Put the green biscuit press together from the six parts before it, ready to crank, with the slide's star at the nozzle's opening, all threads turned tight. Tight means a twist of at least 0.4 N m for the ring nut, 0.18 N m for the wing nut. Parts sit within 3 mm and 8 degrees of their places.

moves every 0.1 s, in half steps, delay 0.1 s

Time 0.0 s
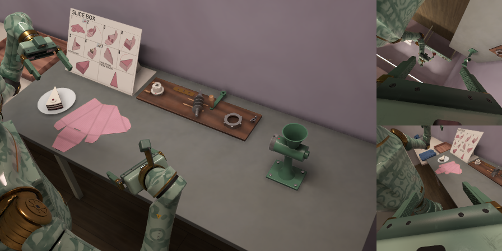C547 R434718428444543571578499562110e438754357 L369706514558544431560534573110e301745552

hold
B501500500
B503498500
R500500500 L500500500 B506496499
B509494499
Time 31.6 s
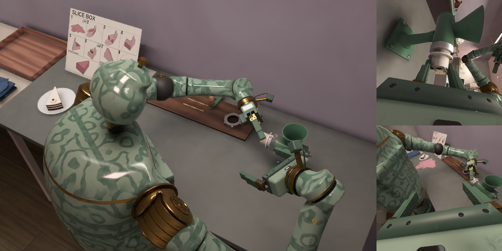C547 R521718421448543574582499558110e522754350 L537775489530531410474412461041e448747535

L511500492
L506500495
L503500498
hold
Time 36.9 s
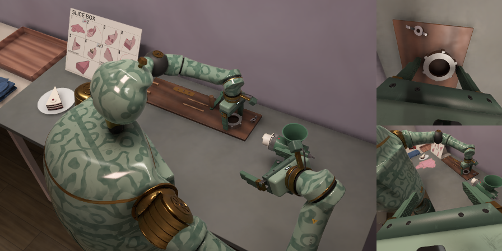C547 R522718421448543574582499558110e522754350 L513809546501600500436501424088e445729546

hold
L498498501500500500460
L500498500500500500460
L500500500500500500460
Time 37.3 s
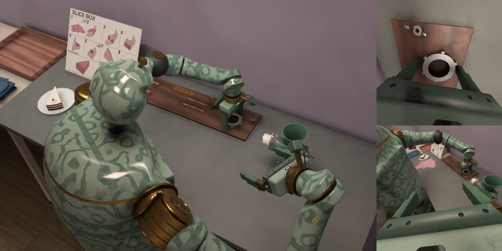C547 R522718421448543574582499558110e522754350 L513809546500600500436500423070e445729546

L500500500500500500490
L500500500500500500490
L500500500500500500490
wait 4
L500484500
L500470497500500497500
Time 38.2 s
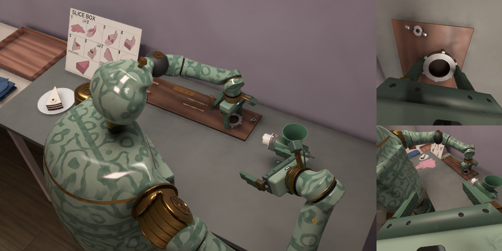C547 R522718421448543574582499558110e522754350 L513809546500600500436500423070e445729546

L504462492499504486500
L507462485501506474500
L511464477501508467500
L512468469497510465500
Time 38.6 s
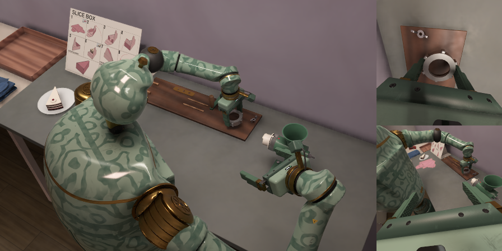C547 R522718421448543574582499558110e522754350 L515801544514599501434510425070e436726552

L515470462496510464500
L514470458496510464500
L513472453495510466500
L515472452495512466500
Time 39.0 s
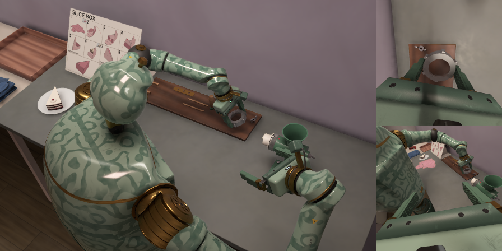C547 R522718421448543574582499558110e522754350 L518795536539592496433526430070e427728555

L515474450494512465500
L513474446492512464500
L513474446491514467500
L514474448491514467500
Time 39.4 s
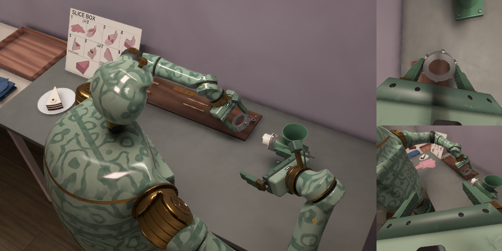C547 R522718421448543574582499558110e522754350 L521790524561578488435540435070e420733556

L517476448490514465500
L515476450488514467500
L513476453489514468500e481540487
L514476458489514468500e480546482
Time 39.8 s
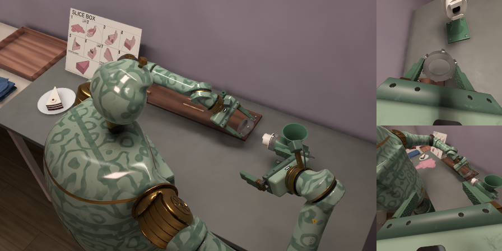C547 R522718421448543574582499558110e522754350 L525785513576560475440550438070e416740554

L514478461487514468500e487538485
L513480463487514468500
L514480465487514468500
L515478469487514468500
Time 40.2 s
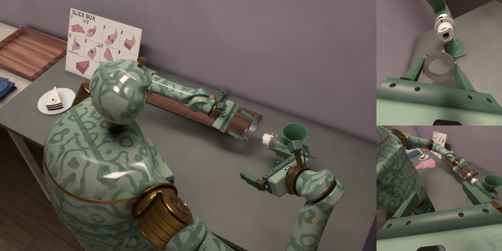C547 R522718421448543574582499558110e522754350 L528780505584538461446558439070e415746552

L513478473485514469500
L512480479485512469500e542466504
L513484483485510469500
L512486482487512472500
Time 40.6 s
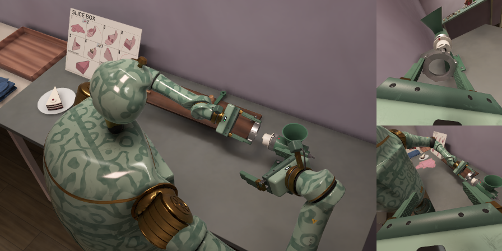C547 R522718421448543574582499558110e521754350 L531777499586513450454563437070e423741552

L513490483492508481500
L514494485
L510496490498500497500
hold
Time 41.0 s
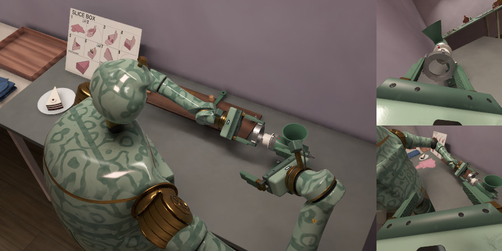C547 R522718421448543574582499558110e521754350 L534775496584501446458564436070e427742550

hold
hold
L501498484500502500500
L505496469
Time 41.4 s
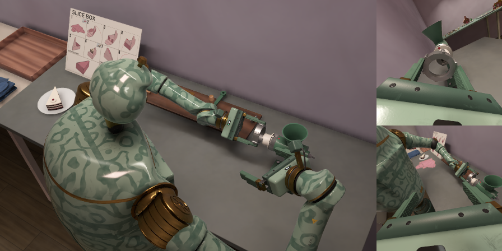C547 R522718422448543574582499558110e521754350 L534775495584501445458564436070e428743549

L520496463500502500500
L534496465
L537496473
L529496482
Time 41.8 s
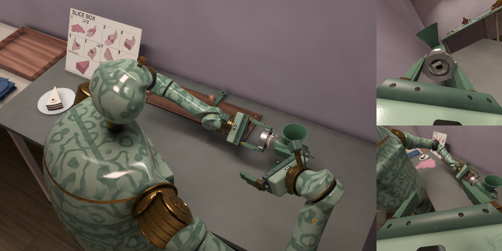C547 R522718421448543574582499558110e521754350 L541775488583501445457564436070e434745546

L516496488
L510496493
hold
hold
